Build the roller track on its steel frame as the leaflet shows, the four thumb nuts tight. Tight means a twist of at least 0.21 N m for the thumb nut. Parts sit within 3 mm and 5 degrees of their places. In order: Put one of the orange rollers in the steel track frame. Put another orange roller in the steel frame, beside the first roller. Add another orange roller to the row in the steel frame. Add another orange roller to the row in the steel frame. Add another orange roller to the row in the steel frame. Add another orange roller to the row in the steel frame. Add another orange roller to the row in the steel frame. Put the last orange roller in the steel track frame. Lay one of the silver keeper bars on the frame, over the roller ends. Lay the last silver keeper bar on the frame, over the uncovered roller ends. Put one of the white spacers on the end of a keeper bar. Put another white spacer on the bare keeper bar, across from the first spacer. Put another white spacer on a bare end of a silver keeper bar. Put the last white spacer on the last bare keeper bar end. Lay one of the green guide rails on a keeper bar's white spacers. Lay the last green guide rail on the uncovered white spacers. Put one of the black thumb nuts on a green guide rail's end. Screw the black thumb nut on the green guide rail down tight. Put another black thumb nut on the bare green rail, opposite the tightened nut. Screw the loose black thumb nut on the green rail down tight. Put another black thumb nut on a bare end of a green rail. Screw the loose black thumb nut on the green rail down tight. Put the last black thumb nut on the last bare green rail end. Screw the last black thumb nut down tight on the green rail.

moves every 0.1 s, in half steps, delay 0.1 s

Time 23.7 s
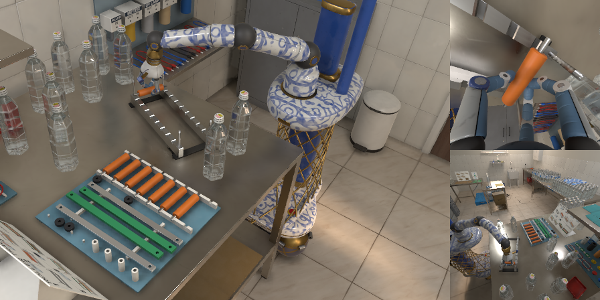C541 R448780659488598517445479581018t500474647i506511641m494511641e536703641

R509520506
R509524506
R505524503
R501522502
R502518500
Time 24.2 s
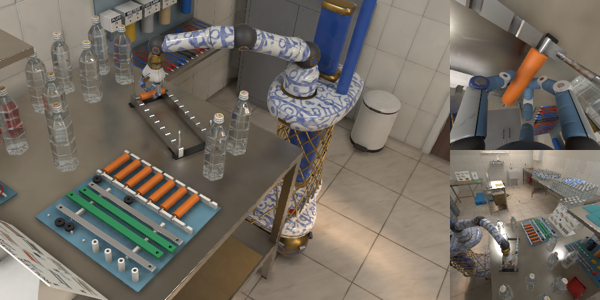C541 R449786660488598517445479581018t500474647i506511641m494511641e536704641

R502510500
R500504500
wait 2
Ri488487490m512487490
R500500500t500519492i495490495m505490495
Rt500506497i508498502m492498502
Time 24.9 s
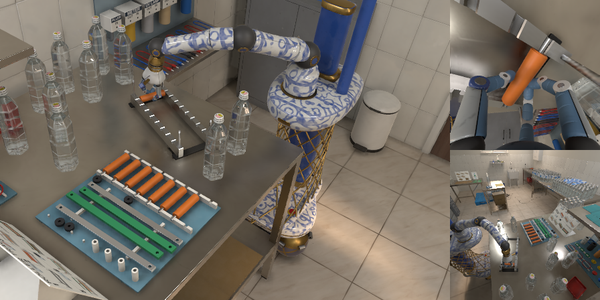C541 R450788660488598517445479581018t500474647i506511641m494511641e535705640

Rt500497500i518504506m482504506
R500496500t500496500i520505506m480505506
R500494500t500496500i519506504m481506504
R502478500t500498500i510502501m490502501
R504456501500500498500i502500500m498500500
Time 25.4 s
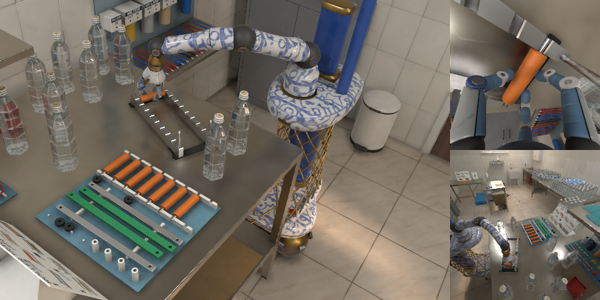C541 R449788660488598517445479581044t500470647i525516647m475516647e535705640

R514424495500494498500t500501500m502498500e519466497
R527402490501488496500i498499500
R554398481501484496500
R577404472501482494500
R596416464501478494500
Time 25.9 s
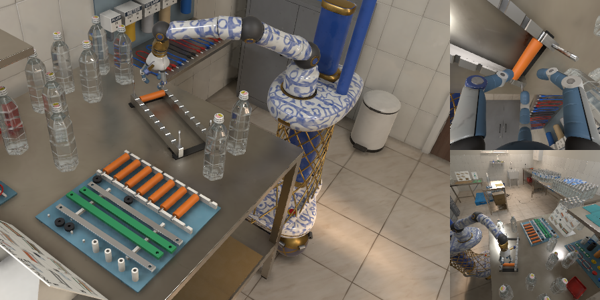C541 R455768658488598517438480576045t500470647i527516647m473515647e543693639

R604428463500476492500
R609442460500474492500
R614450459502472492500
R618458458502470490500e600436513
R620462456501470490500
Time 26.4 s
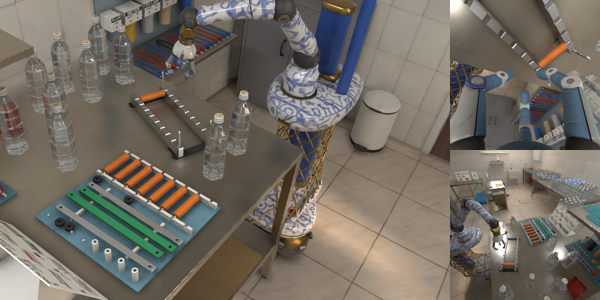C541 R483750647489598514422482559045t500470647i527516647m474515647e570670637

R621466454501468490500
R620470456501468490500
R623474455501468490500
R625476455501466490500
R625478455500466492500
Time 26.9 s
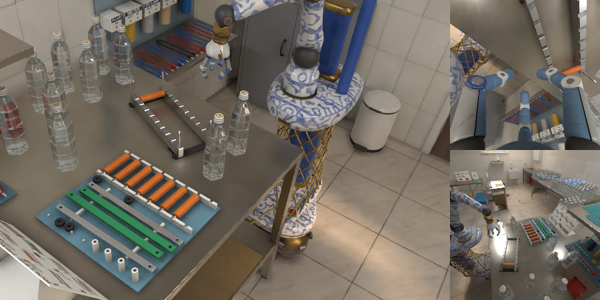C541 R514741635491599511407488534045t500470647i527516647m474515647e594655652

R623482455500466492500
R623484455500468492500
R625484455500468492500
R625484455500468492500
R623486455500470492500
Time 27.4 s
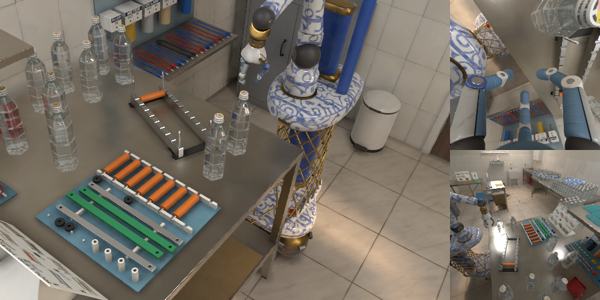C541 R550735621493599508400493501045t500470647i527516647m474515647e599652682

R625490453500472494500e493504519
R627492454500472494500e494502507
R625492455500474494500e500500492
R625492453500476494500e505498479
R623494455500480494500
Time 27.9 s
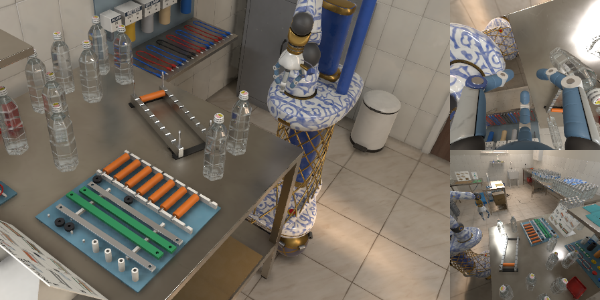C541 R579733609494600507403496478045t500470647i527516647m474515647e599652683

R613496461499482496500
R586498468499488496500
R561500478499492496500
R530500489
hold
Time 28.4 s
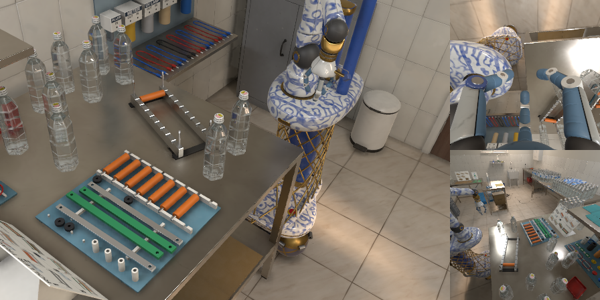C541 R604732600496600506406498465045t500470647i527516647m474515647e602651676

hold
hold
hold
hold
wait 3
B499504496
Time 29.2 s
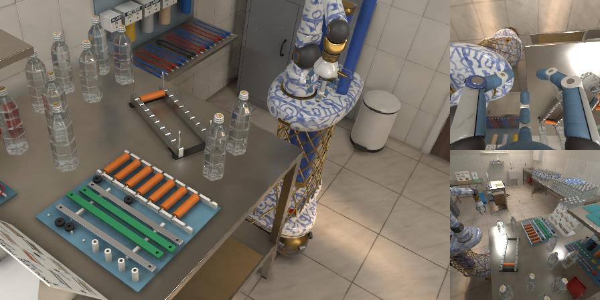C541 R606732599496600506407499464045t500470647i527516647m474515647e602651676

B497509491
B496513486
B495517482
B494522477
R502500500 B493526473
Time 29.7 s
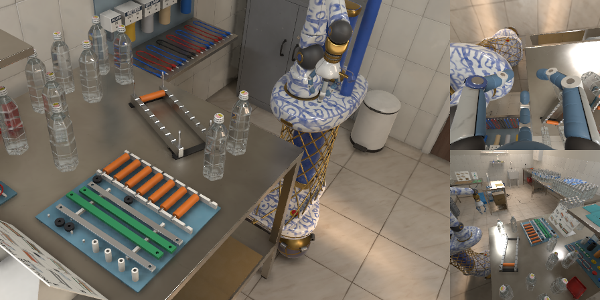C541 R607732598497600506405499469045t500470647i527516647m474515647e609651673

B492529469
B491532466
B490536463
B490538461
B489541457
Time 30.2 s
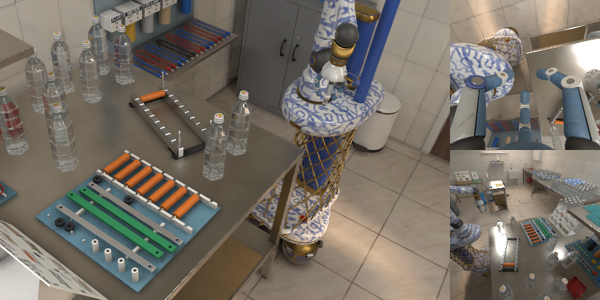C541 R613732593497600506402499479045t500470647i527516647m474515647e621651669

B489542456
B489544454
B489545453
B488544454
B488544454
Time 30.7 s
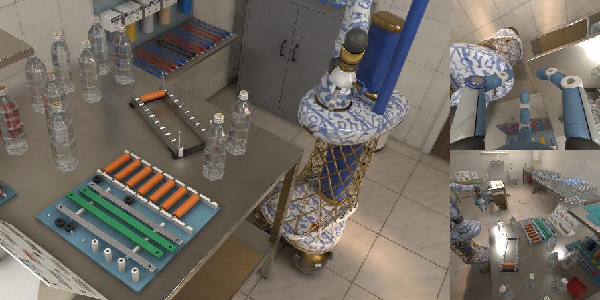C541 R619732585498600506400499496045t500470647i527516647m474515647e639651659

B489543456
B489542457
B489541457
B490538460
B491536463
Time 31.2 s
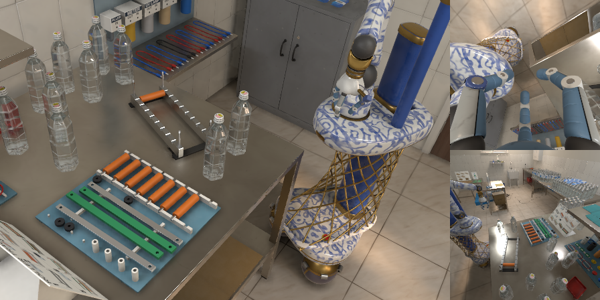C541 R624732576500600507401499514045t500470647i527516647m474515647e659651643

B492531467
B492529470
B493524475
B494521478
B495516483
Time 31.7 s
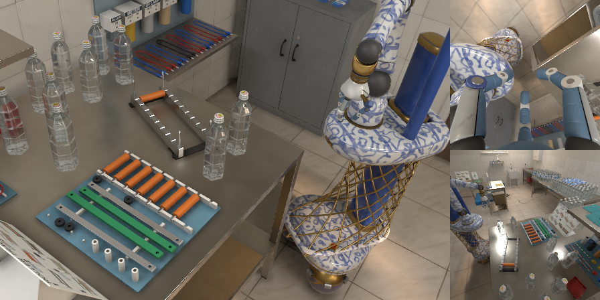C541 R626732570500600507403499524045t500470647i527516647m474515647e666651634

B496512487
B498508492
B499504496
B501504495
B502509488
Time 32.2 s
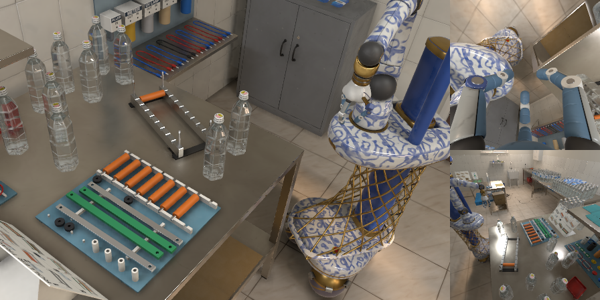C541 R626732567501600507404499528045t500470647i527516647m474515647e670651630

B504516478
B506523469
B507530461
B509536453
B511541446
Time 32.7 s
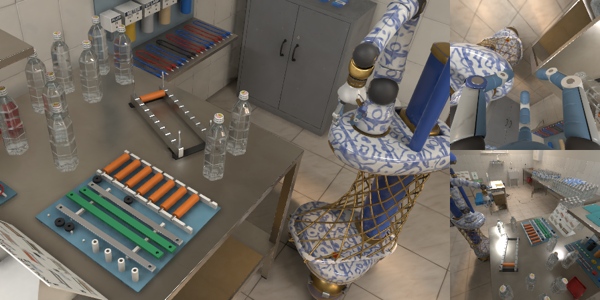C541 R620732562501600506408499538045t500470647i527516647m474515647e670651618

B513546439
B514550433
B515553429
B515555427
B516557424
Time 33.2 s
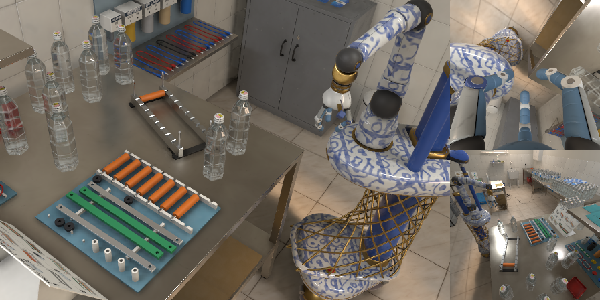C541 R606732554503600506418499557045t500470647i527516647m474515647e667651600

B516557424
B516556426
B516556426
B515552431
B514551433
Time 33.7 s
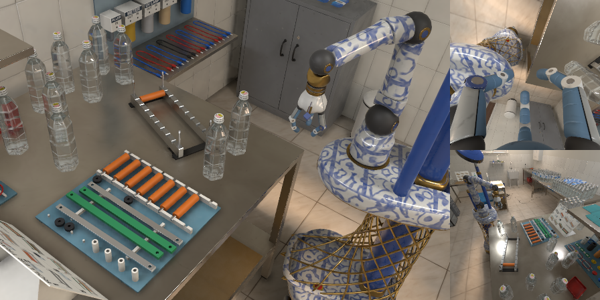C541 R586732548504600505437499577045t500470647i527516647m474515647e658651575

B512546438
B511542445
B509536453
B508530460
B506524468
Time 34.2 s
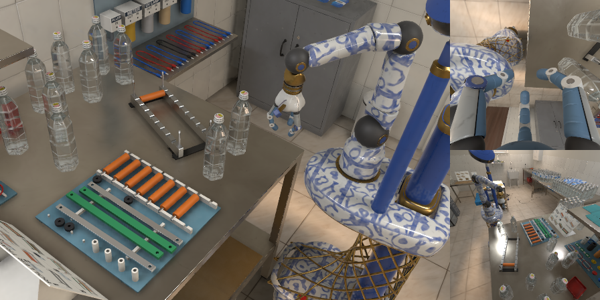C541 R570732547505600504455499589045t500470647i527516647m474515647e645651558

B504517478
B502511486
hold
hold
hold
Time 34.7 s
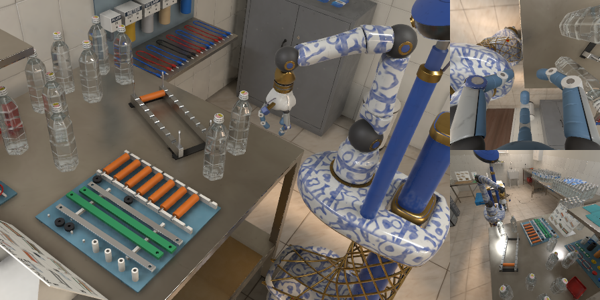C541 R564732548506600504462499593045t500470647i527516647m474515647e640651553

hold
hold
hold
R485512488500498500500
R466526473500494500500
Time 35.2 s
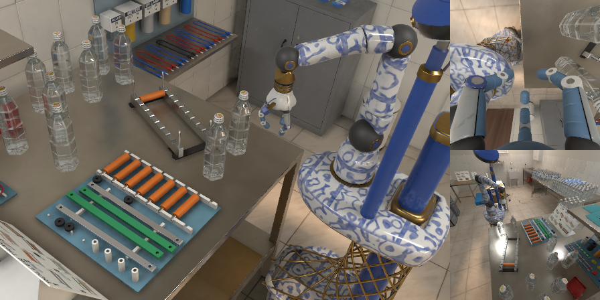C541 R564732548506600504462499593045t500470647i527516647m474515647e640651553

R440544454500490500500
R420556442498484501500
R404562439497478503500
R397560441497476503500
R393562442497474505500
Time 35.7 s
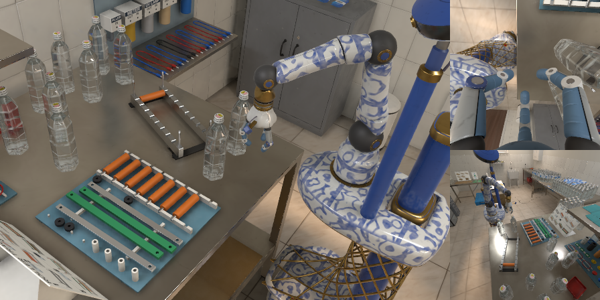C541 R544746535505600504449500586045t500470647i527516647m474515647e614656540

R392562446495472505500
R390562447495472505500
R389562449497472505500
R392566452497472505500
R394570455497474505500
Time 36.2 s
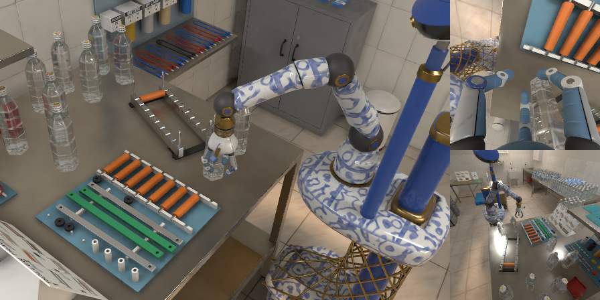C541 R518761522504600502431501573045t500470647i527516647m474515647e592668531

R403576459497478505500
R418580465497482505500
R444572477499486506500
R469554490499492506500
R490528498
